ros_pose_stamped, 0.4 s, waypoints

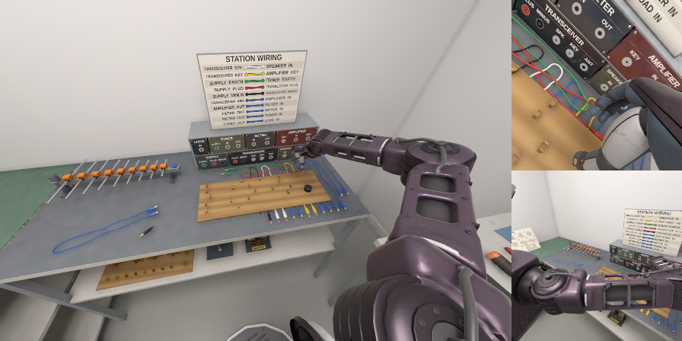R 526 -458 985, 1 0 -100, 97 -25 1, 43, tips 13 11 104, 20 67 105, 5 67 105, -8 34 56, -18 33 50. Base. Head -28 42. Camera 122 -44 1455, 66 -35 -67, -47 -88 0
pose: {position: {x: 0.5260, y: -0.4585, z: 0.9853}, orientation: {x: 0.789, y: 0.614, z: 0.002, w: 0.001}}
gripper: {position: 0.0432}
thumb: {thumb_x: 0.0126, thumb_y: 0.0114, thumb_z: 0.1042}
index: {index_x: 0.0198, index_y: 0.0671, index_z: 0.1054}
middle: {middle_x: 0.0054, middle_y: 0.0674, middle_z: 0.1051}
ring: {ring_x: -0.0082, ring_y: 0.0338, ring_z: 0.0556}
little: {little_x: -0.0179, little_y: 0.0329, little_z: 0.0502}
base: {forward: 0.0000, left: 0.0000, turn_left: 0.000}
head: {pan: -0.490, tilt: 0.734}

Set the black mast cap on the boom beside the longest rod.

pose: {position: {x: 0.5262, y: -0.4582, z: 0.9852}, orientation: {x: 0.789, y: 0.614, z: 0.001, w: 0.001}}
thumb: {thumb_x: 0.0127, thumb_y: 0.0115, thumb_z: 0.1042}
index: {index_x: 0.0196, index_y: 0.0667, index_z: 0.1053}
middle: {middle_x: 0.0054, middle_y: 0.0674, middle_z: 0.1050}
little: {little_x: -0.0174, little_y: 0.0328, little_z: 0.0497}
base: {forward: -0.0196, left: -0.0104, turn_left: -0.069}
head: {pan: -0.487, tilt: 0.734}
